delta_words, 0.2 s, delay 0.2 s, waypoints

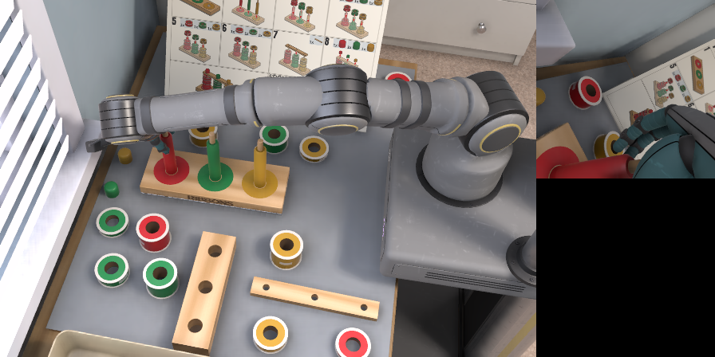R -166 956 733, 24 97 0, 2 -1 100, 29, tips 12 18 104, 21 60 105, 5 60 105. Base. Camera 1848, 1 83 56, 100 -2 0

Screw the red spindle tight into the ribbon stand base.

R near 1 tipaway 1 ccw 20 tipright 10 open 1t500499500i500500500m500500500 B500500500
